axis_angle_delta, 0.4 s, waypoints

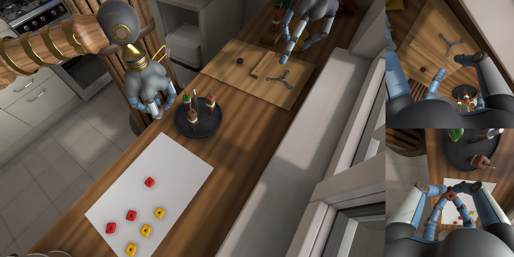R 517 -181 173, 0 0 -100, 88 -47 0, 27, tips 0 -23 178, 23 0 178, 0 24 177, -22 0 178. L 675 367 199, 0 0 -100, 98 20 0, 36, tips 0 28 179, 146 0 157, 0 -28 179, -146 0 157. Camera 904 -294 637, -44 26 -86, 66 74 -11

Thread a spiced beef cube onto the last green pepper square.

right position: -1.8 8.8 2.8; rotation: 0.03 0.00 -1.00 10.9; gripper: 1.2; thumb: 0.0 0.6 -0.3; index: -0.9 -0.1 -0.4; middle: 0.0 -0.7 -0.4; ring: 1.0 -0.1 -0.5
left position: 0.0 0.0 0.0; rotation: -1.00 -0.06 0.08 0.1; gripper: 3.6; thumb: 0.0 0.0 0.0; index: 0.0 0.0 0.0; middle: 0.0 0.0 0.0; ring: 0.0 0.0 0.0
